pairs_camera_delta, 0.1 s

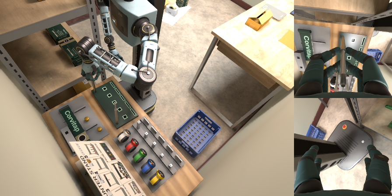R -272 -305 1679, 23 88 42, -92 5 40, 112, tips 19 -66 131, 19 66 131, -19 66 131, -19 -66 131. L -297 -117 1024, -9 52 85, 71 -56 42, 9, tips 19 13 130, 19 -13 130, -19 -6 128, -19 6 128. Base. Camera 1880, 9 -52 -85

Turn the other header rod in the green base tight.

R: position x=+0 y=+0 z=+0 rotation rx=+0.0 ry=-0.1 rz=+0.1 thumb thumb_x=+0 thumb_y=+0 thumb_z=+0 index index_x=+0 index_y=+0 index_z=+0 middle middle_x=+0 middle_y=+0 middle_z=+0 ring ring_x=+0 ring_y=+0 ring_z=+0 | L: position x=-11 y=+4 z=-3 rotation rx=-3.4 ry=+19.9 rz=+32.2 grip=-9 thumb thumb_x=+0 thumb_y=-9 thumb_z=-3 index index_x=+0 index_y=+14 index_z=-7 middle middle_x=+0 middle_y=+7 middle_z=-3 ring ring_x=+0 ring_y=-7 ring_z=-4 | base forward=+0 left=+0 turn_left=+0.0
